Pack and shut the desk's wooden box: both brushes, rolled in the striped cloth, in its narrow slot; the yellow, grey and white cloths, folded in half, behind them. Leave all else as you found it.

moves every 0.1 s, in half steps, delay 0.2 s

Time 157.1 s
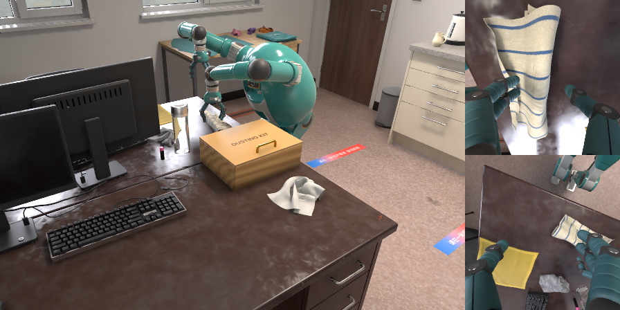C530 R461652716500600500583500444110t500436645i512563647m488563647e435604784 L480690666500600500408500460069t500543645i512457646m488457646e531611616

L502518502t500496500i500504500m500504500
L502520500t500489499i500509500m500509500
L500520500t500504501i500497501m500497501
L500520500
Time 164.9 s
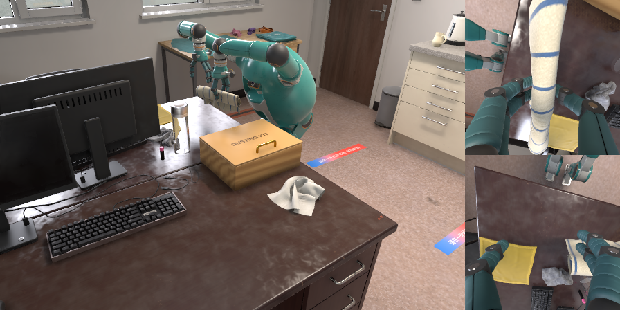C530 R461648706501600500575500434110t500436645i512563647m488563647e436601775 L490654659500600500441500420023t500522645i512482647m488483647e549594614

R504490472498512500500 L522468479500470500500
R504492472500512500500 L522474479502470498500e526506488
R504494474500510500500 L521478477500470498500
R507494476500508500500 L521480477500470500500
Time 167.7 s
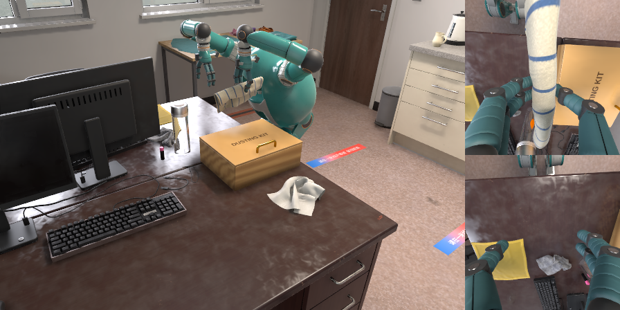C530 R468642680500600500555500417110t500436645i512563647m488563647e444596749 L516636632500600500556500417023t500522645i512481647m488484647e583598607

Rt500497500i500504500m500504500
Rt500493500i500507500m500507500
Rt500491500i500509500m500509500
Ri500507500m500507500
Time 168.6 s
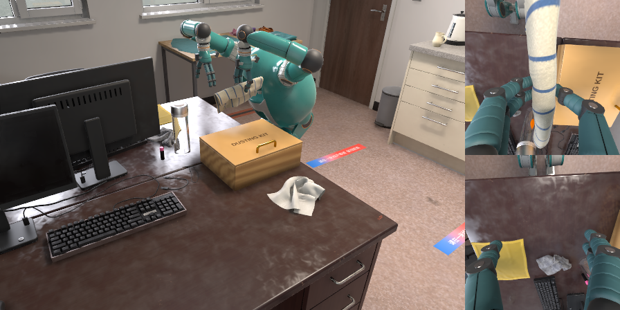C530 R468642680500600500555500417126t500425645i512574647m488574647e444596749 L516636632500600500556500417023t500522645i512481647m488484647e583598607

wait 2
B500501500
B500502500
B500503500
B500505500
B500506500
B500506500
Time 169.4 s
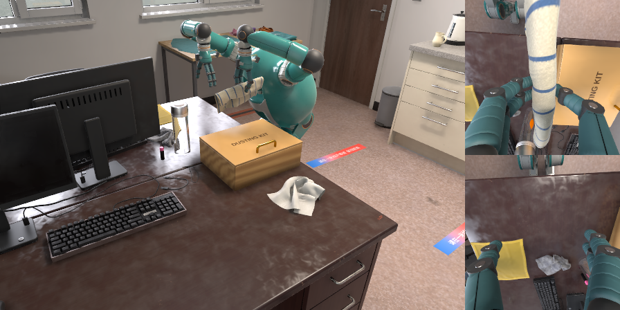C530 R469642679500600500555500417126t500425645i512574647m488574647e445596748 L517636631500600500556500417023t500522645i512481647m488484647e584598606

B500507500
B500508500
B500509500
B500509500
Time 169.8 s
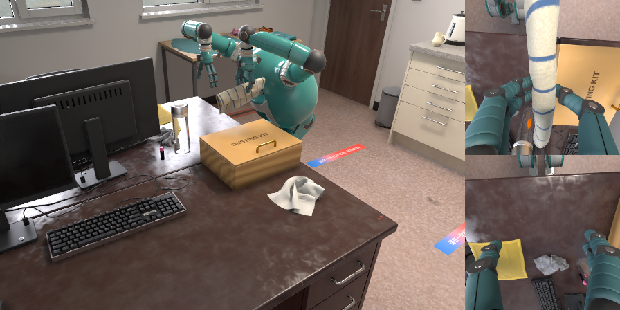C530 R471642677500600500555500417126t500425645i512574647m488574647e446596746 L518636629500600500556500417023t500522645i512481647m488484647e585598604

B500509500
B500510500
B500511500
B500511500
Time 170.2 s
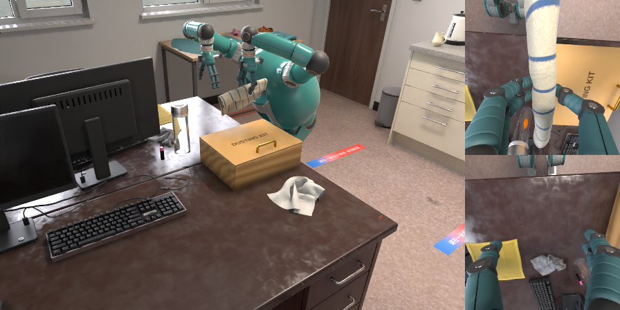C530 R473642673500600500555500417126t500425645i512574647m488574647e448596742 L520636625500600500556500417023t500522645i512481647m488484647e587598601

B500510500
B500510500
B500510499
B500510499
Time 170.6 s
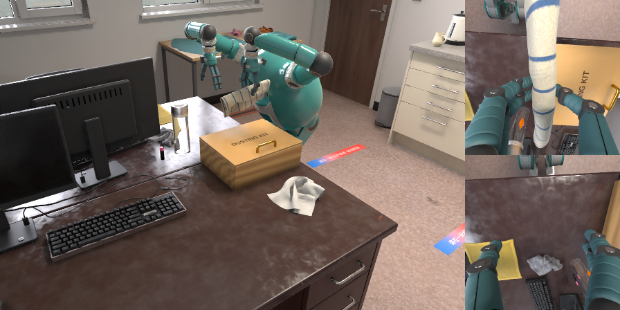C530 R476642669500600500555500417126t500425645i512574647m488574647e451596738 L523636621500600500556500417023t500522645i512481647m488484647e590598597

B500509500
B500509500
B500508500
B500507500
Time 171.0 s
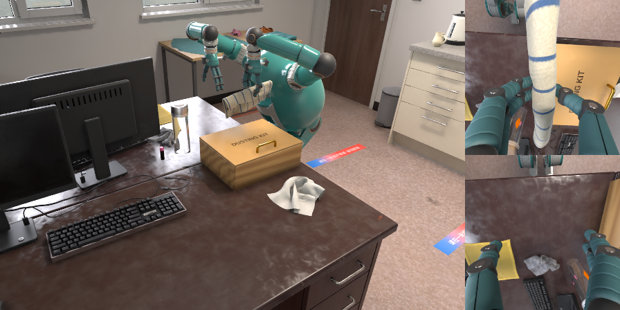C530 R478642666500600500555500417126t500425645i512574647m488574647e453596735 L525636618500600500556500417023t500522645i512481647m488484647e592598593

B500506500
B500505500
B500504500
B500504500
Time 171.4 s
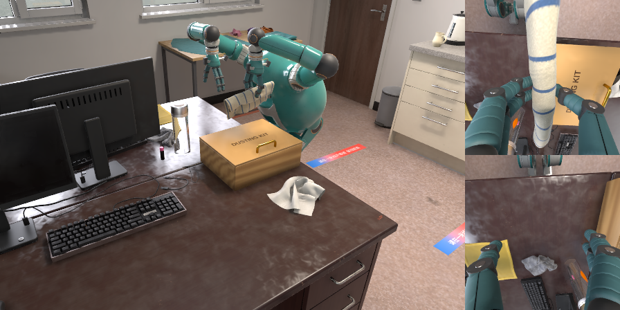C530 R480642663500600500555500416126t500425645i512574647m488574647e455596732 L527636615500600500556500417023t500522645i512481647m488484647e594598591

hold
hold
B500501500
hold
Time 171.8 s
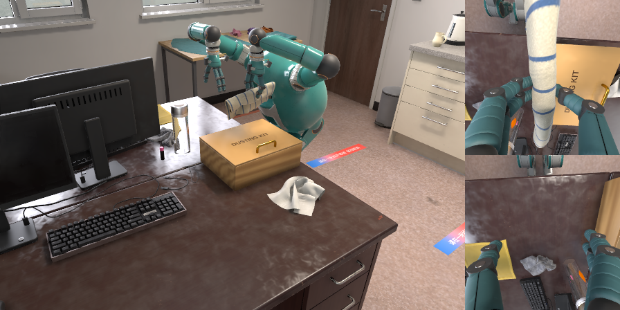C530 R480642662500600500555500417126t500425645i512574647m488574647e456596731 L528636614500600500556500417023t500522645i512481647m488484647e595598589

B500502500
B500503500
B499504500
B499505500
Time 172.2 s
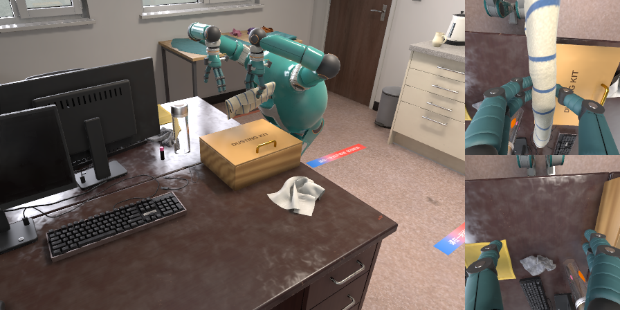C530 R481642662500600500555500417126t500425645i512574647m488574647e456596731 L528636614500600500556500417023t500522645i512481647m488484647e595598589

B500506500
B500507500
B500508500
B500508500
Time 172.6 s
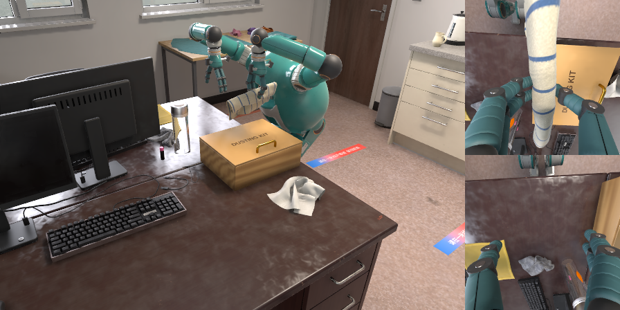C530 R482642660500600500555500417126t500425645i512574647m488574647e458596729 L530636612500600500556500417023t500522645i512481647m488484647e596598587

B500509500
B500510500
B500510500
B500510500
